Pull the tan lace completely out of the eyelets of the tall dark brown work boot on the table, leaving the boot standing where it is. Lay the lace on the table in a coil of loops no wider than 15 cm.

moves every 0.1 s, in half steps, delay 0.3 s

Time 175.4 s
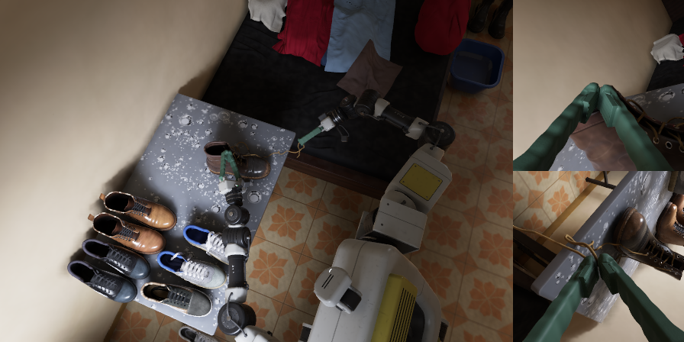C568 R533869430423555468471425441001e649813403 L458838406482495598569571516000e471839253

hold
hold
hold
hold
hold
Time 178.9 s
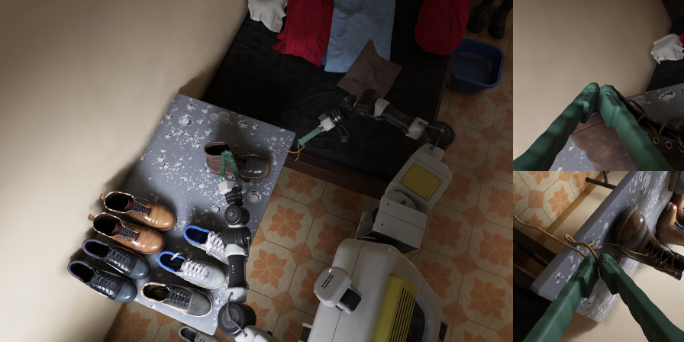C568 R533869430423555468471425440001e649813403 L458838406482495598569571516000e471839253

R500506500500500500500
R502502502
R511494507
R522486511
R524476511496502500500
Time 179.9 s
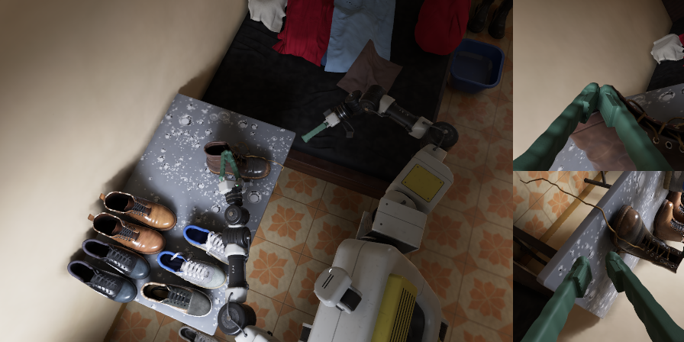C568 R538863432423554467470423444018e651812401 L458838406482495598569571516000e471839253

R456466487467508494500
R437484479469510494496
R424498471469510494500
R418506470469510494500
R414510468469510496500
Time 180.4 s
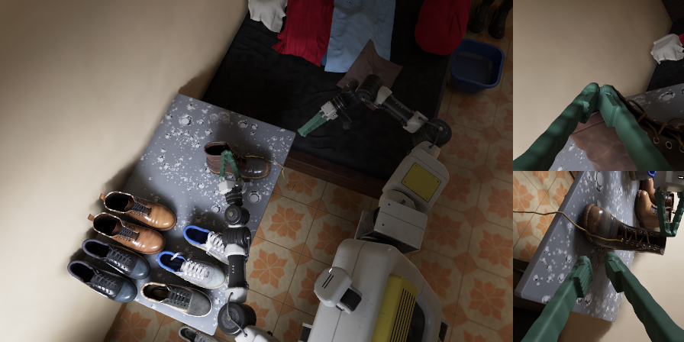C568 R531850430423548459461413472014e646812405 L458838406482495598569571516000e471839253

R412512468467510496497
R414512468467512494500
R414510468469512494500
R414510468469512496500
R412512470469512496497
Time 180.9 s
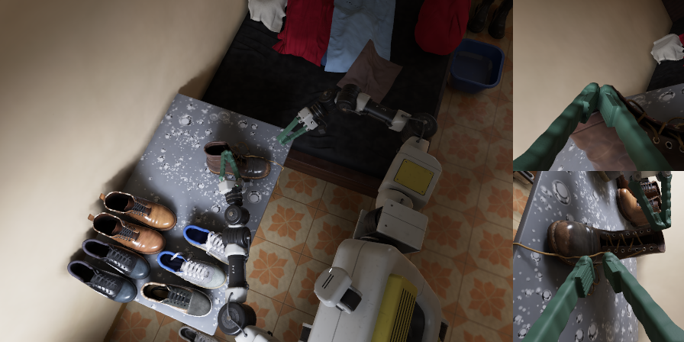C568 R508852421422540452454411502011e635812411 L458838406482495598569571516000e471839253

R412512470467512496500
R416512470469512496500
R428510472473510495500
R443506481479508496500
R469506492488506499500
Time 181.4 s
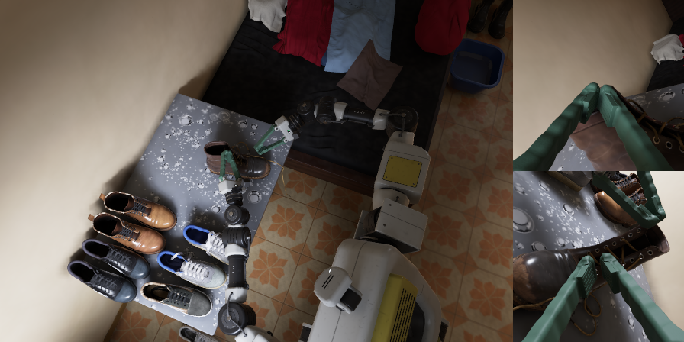C568 R485854412419530450450419532006e620810417 L458838406482495598569571516000e471839253

R490504499
hold
hold
hold
hold
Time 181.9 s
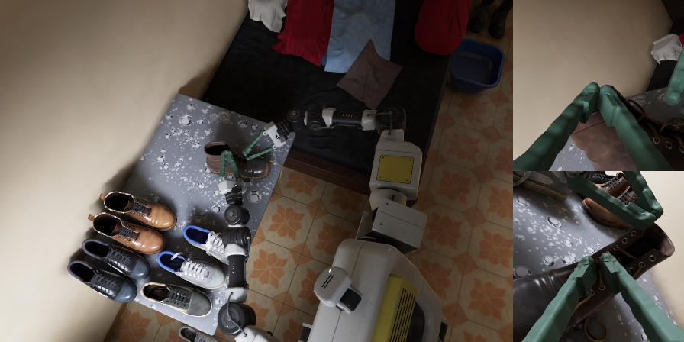C568 R475855408417525450451425544006e611810420 L458838406482495598569571516000e471839253

hold
R500502504
hold
hold
hold
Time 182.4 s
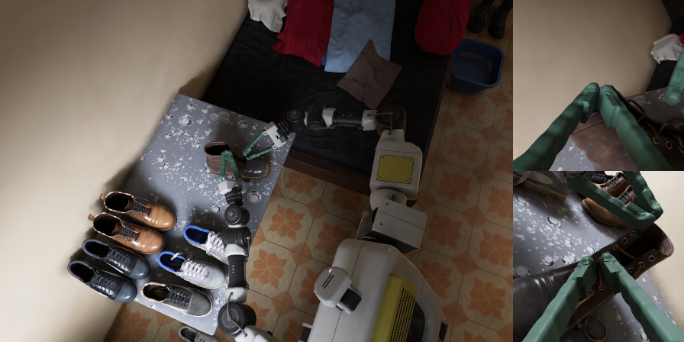C568 R475855408417525450451425544006e611810420 L458838406482495598569571516000e471839253

hold
hold
hold
hold
hold
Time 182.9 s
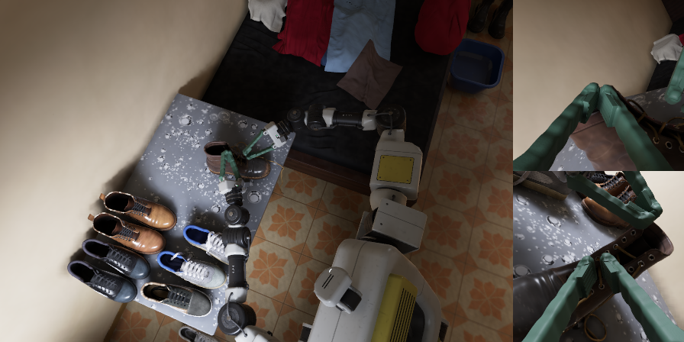C568 R475855408417525450451425544006e611810420 L458838406482495598569571516000e471839253

hold
hold
hold
hold
hold
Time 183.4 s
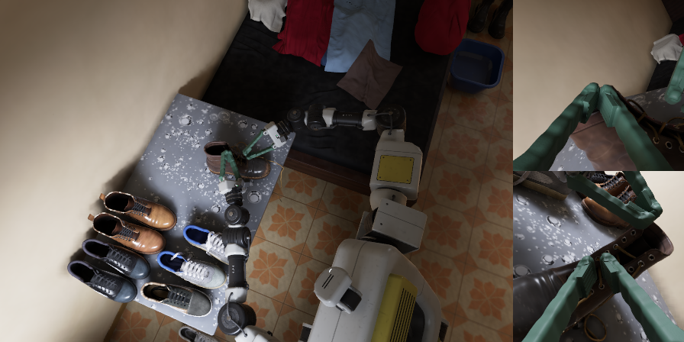C568 R475855408417525450451425544006e611810420 L458838406482495598569571516000e471839253

hold
hold
hold
hold
hold
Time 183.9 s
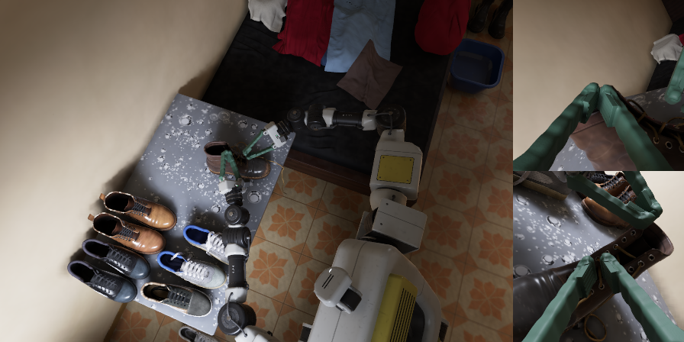C568 R475855408417525450451425544006e611810420 L458838406482495598569571516000e471839253

hold
hold
hold
hold
hold
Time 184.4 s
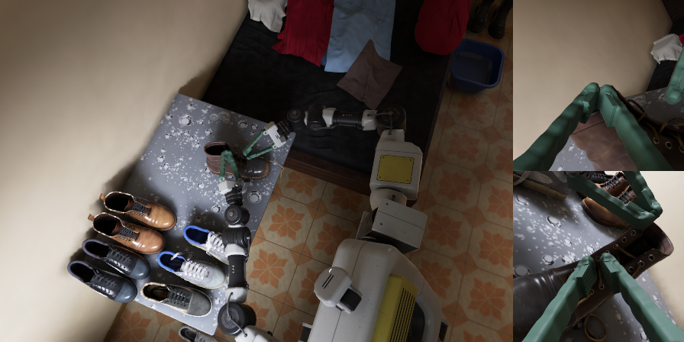C568 R475855408417525450451425544006e611810420 L458838406482495598569571516000e471839253

hold
hold
hold
hold
hold
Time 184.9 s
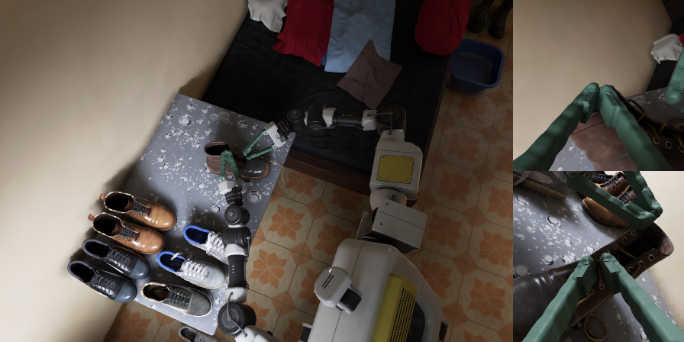C568 R475855408417525450451425544006e611810420 L458838406482495598569571516000e471839253

hold
hold
hold
hold
hold
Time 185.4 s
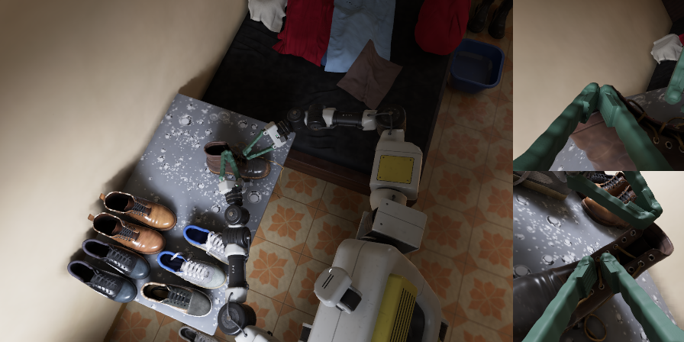C568 R475855408417525450451425544006e611810420 L458838406482495598569571516000e471839253

hold
hold
hold
hold
hold
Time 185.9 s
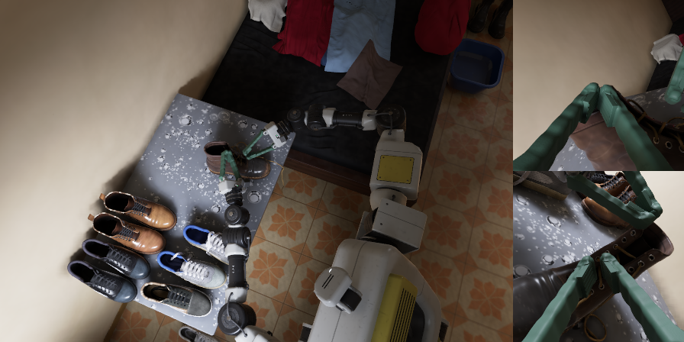C568 R475855408417525450451425544006e611810420 L458838406482495598569571516000e471839253

hold
hold
hold
hold
hold
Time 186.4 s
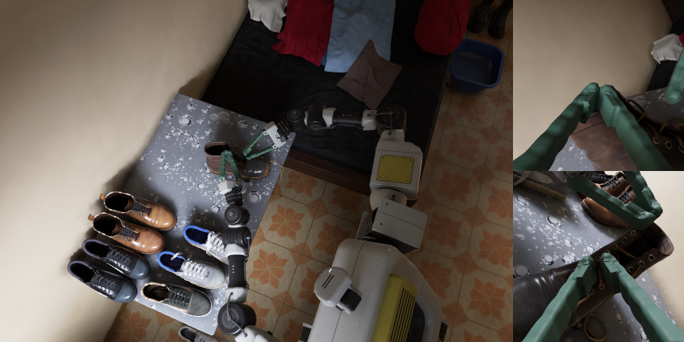C568 R475855408417525450451425544006e611810420 L458838406482495598569571516000e471839253

hold
hold
hold
hold
hold
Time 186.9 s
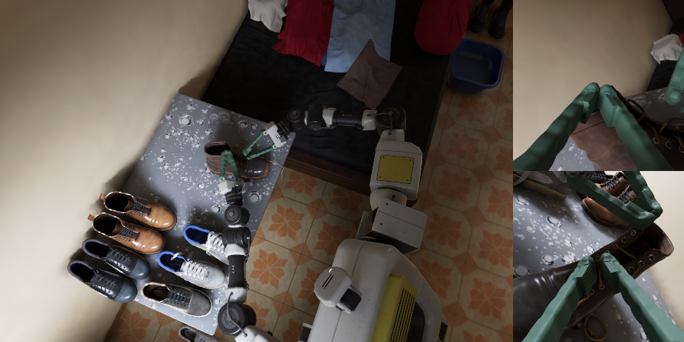C568 R475855408417525450451425544006e611810420 L458838406482495598569571516000e471839253

hold
hold
hold
R488508497506488503500e470492506 L502514502
R477516495513476506500e441490509 L504518502
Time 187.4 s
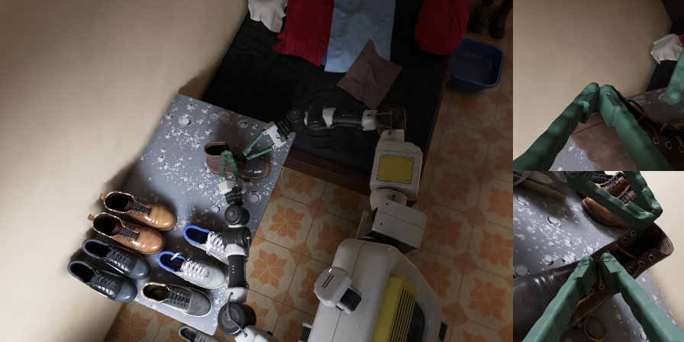C568 R475855408417525450451425544006e611810420 L458838406482495598569571516000e471839253

R471520491515472508500e429490509 L502520502
R475520493513474508500 L504522503
R486512498509484505500 L504524503
L506526503
hold
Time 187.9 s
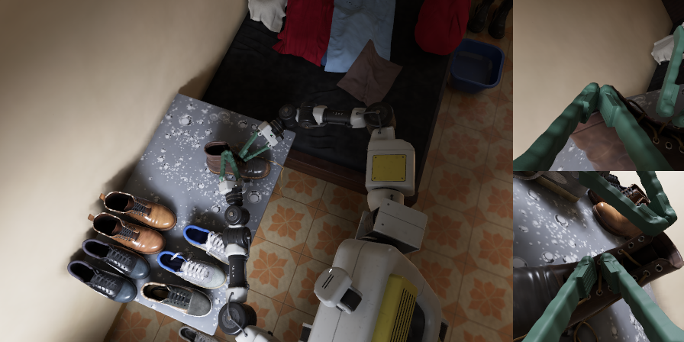C568 R471858407425526439449419529006e601809421 L458838406482495598569571517000e472839253

hold
hold
R498502500 L504522502
hold
R494506503
R492510503
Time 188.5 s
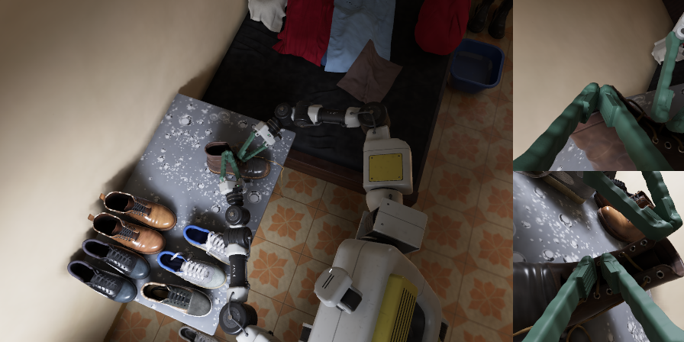C568 R470859406427527437449418524006e595808421 L458839406482494598569571517000e472840253

R490512503
R492510503
R492510503
R492510503
hold
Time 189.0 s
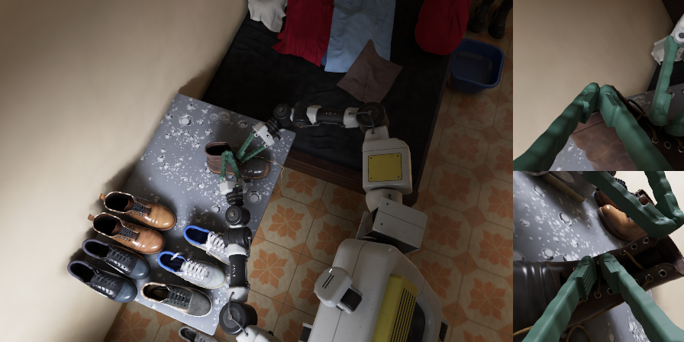C568 R468860406427527437449418524006e594809421 L458839406482494598569571517000e472840253

hold
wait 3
R496502500
hold
L502520502
hold
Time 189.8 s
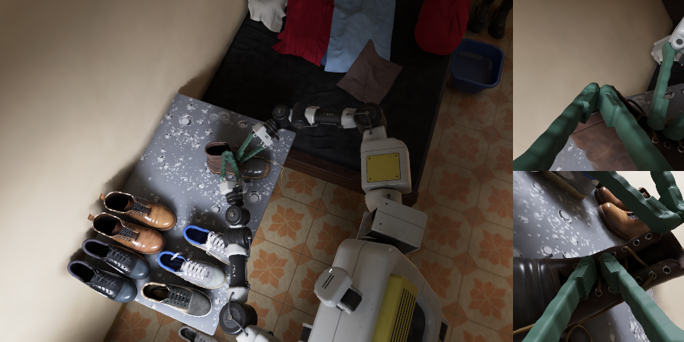C568 R467861407427527437449418524006e592810421 L458839406482495598569571517000e472840253

hold
R498504500500500500495
hold
hold
hold
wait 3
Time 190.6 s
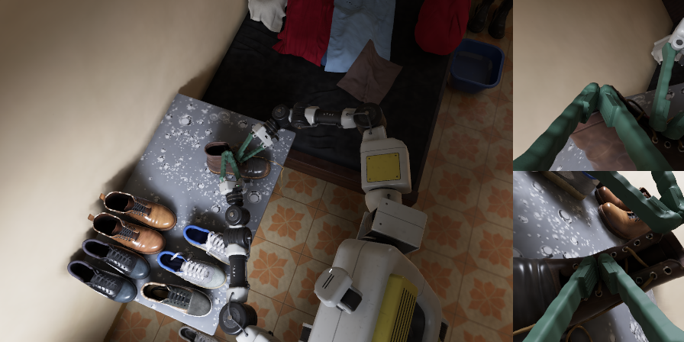C568 R467862406427527437449418524001e592810421 L458839406482495598569571517000e472840253

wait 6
R500500502 L502526502
R504496503 L502530502e506520499
R507496505 L502532502
R507498505
R505498507 L502530502
R505500507
hold
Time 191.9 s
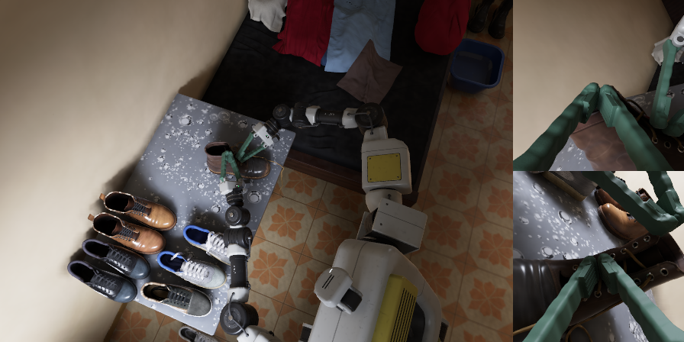C568 R468861406427527437449418524001e593810421 L458839406482494598569571517000e473842253

R502502504
hold
hold
R500502504
R503500506
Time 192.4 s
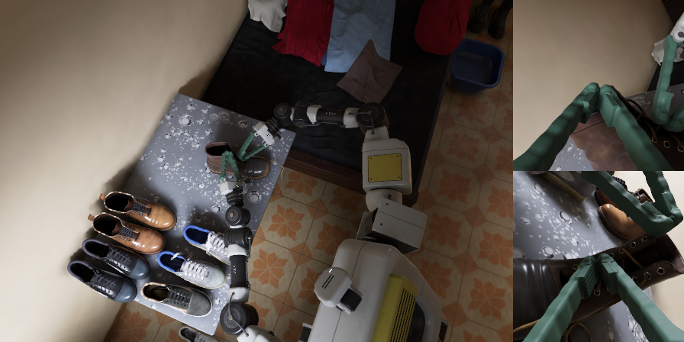C568 R469860407427527437449418524001e594809421 L459840406482494598569571517000e473842253

R507498509
R509496511
R510496513
R510494513
R512494513
R514492514
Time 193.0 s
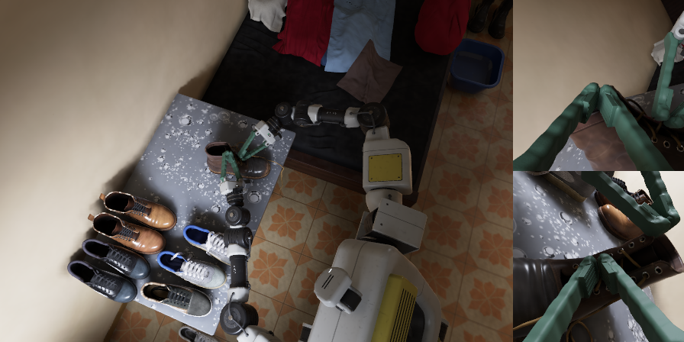C568 R470859408427527437449418524001e595809421 L459840406482494598569571517000e473842253

R514492516
R498502502500500500500 L498502502500500500500
hold
hold
R500500502
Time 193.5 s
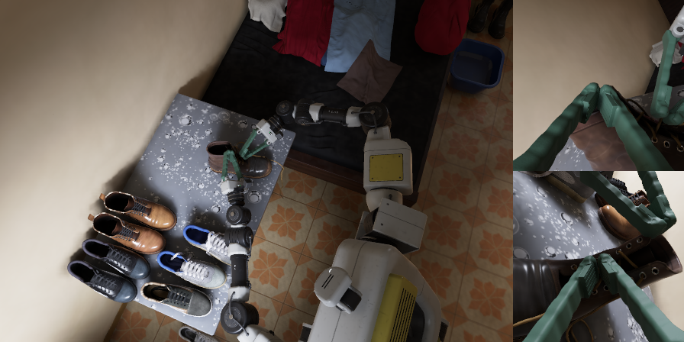C568 R471858409428527436448418524001e596809421 L460840407483494598569570516000e474842254

L500508500
hold
hold
hold
hold
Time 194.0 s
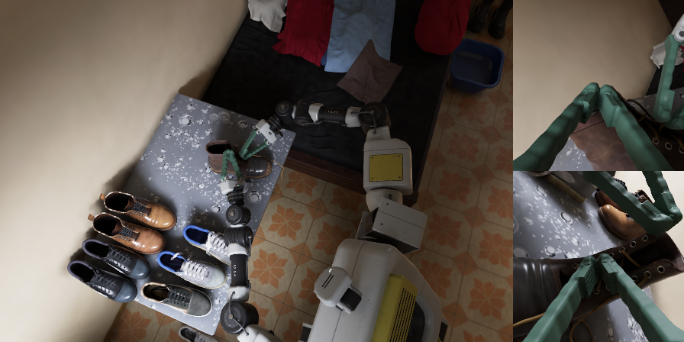C568 R471859409428527436448418524001e596809421 L460838407483493598569570517000e473842254

R498502500
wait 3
R498504502 L500518502
L500522502
R498502498 L500526502
R498502496 L500530502
R495502495
R495500495 L498528502
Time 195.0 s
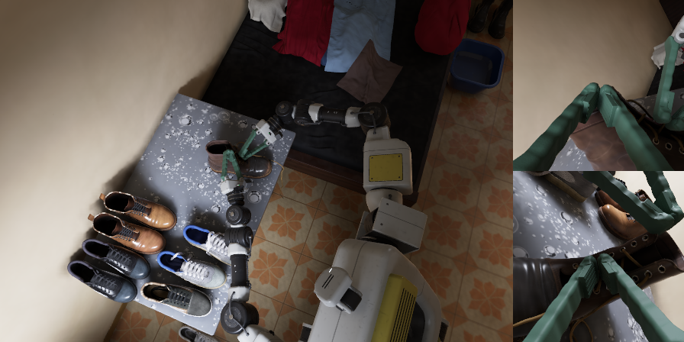C568 R471859408428527436448418524001e596809421 L460838407483492598569570518000e474842254

R495500495
R497500494
R495500493
R493500491
R493500491
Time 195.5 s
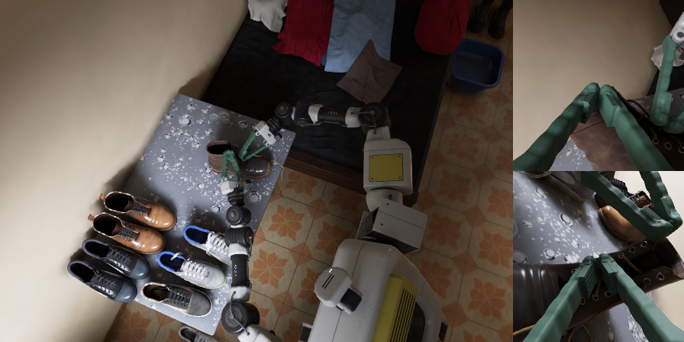C568 R470859407428527437448418524001e596809421 L460839407483492598569570518000e474842254

R495500491
hold
hold
hold
hold
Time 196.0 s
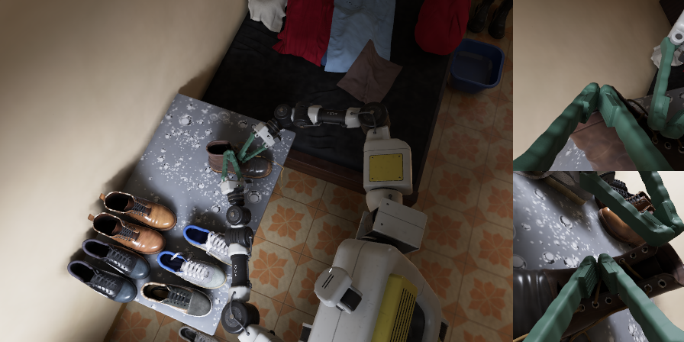C568 R469859405427527437448418524001e596809421 L460839407483492598569570518000e474842254

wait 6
R498502500500500500510
R498502500500500500507
hold
hold
hold
R498504502
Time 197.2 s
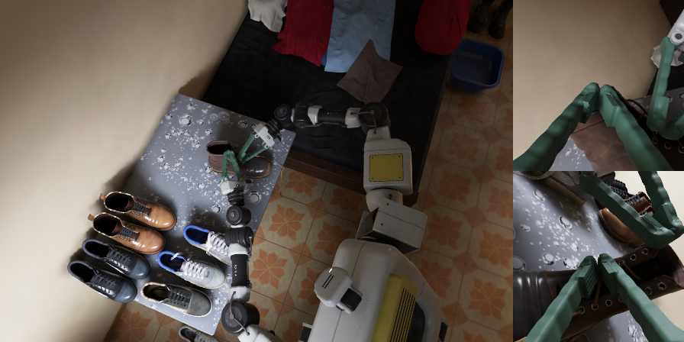C568 R469858404427527437449418524002e596809421 L460839407483492598569570518000e474842254

R500502502
R509496505
R515490508498500502500
R516488512499500506500
R507490511501502512500
R493492511502502520500
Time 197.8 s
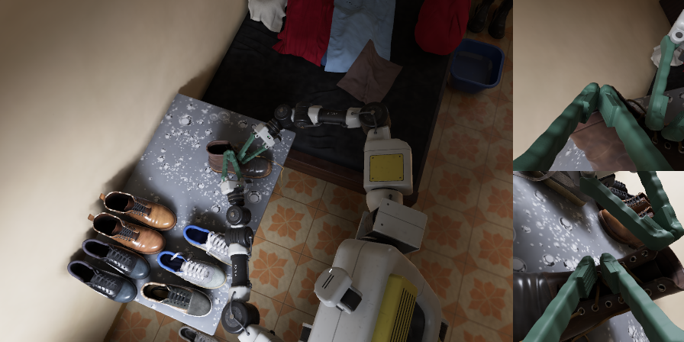C568 R470858404427527437449418524006e597809421 L460839407483492598569570518000e474842254

R483492512501502528500
R479492513502502532500
R483494512502502532500
R489498507501502522500
hold
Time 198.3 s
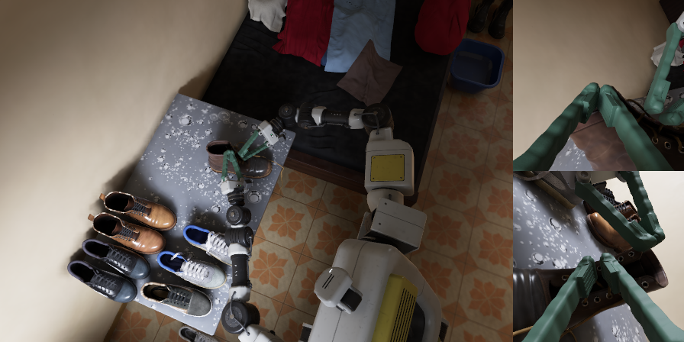C568 R471854407424517438461411523006e599812421 L460839407483492598569570518000e474842254

R498500502
hold
hold
R494506503
R488508503
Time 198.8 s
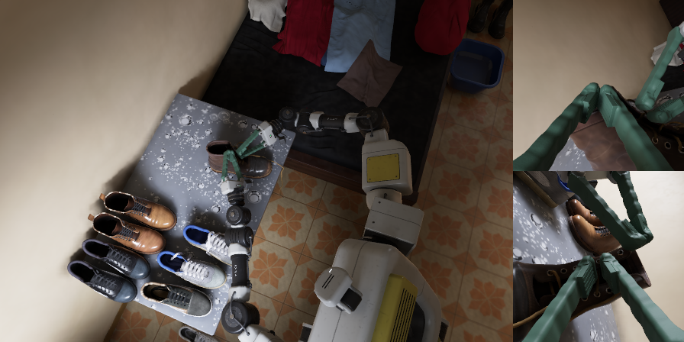C568 R468853408421505439476406523006e596816421 L460839407483492598569570518000e474842254

R486510502502502500500
R486510502
R488510503
R488510503500502498500
hold
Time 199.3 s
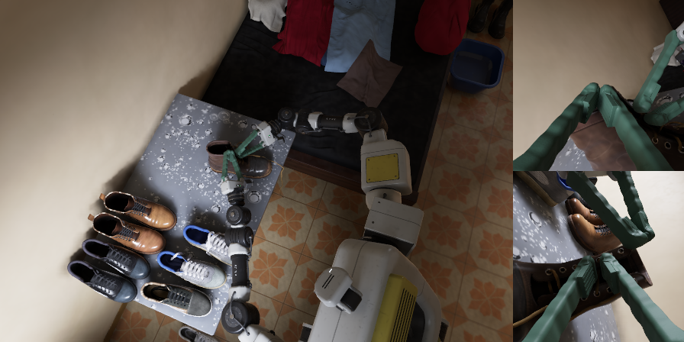C568 R467854408421505439476405522006e595817421 L460839407483492598569570518000e474842254

R496504502
hold
R496504502
R496504502500500500495
hold
hold
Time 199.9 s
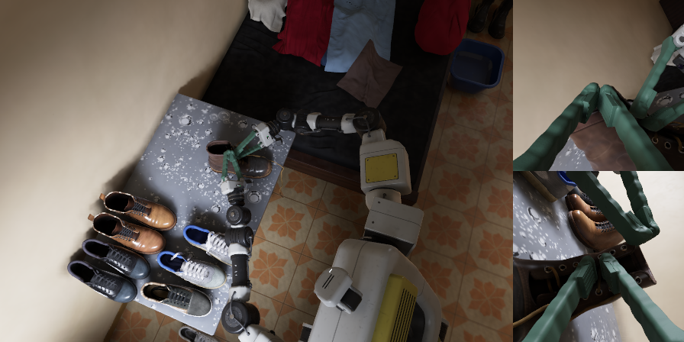C568 R465855408420506440476405522005e593817421 L460839407483492598569570518000e474842254

hold
hold
hold
hold
R502502504
R507500505
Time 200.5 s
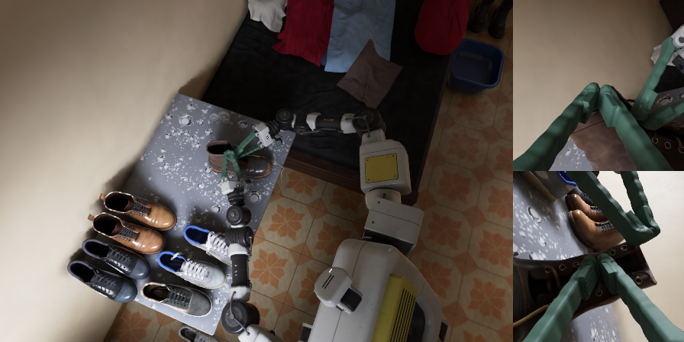C568 R465855408420506440476405522000e593817421 L460839407483492598569570518000e474842254

R509498505
R509498505
R509500507
R511502511
R514502512
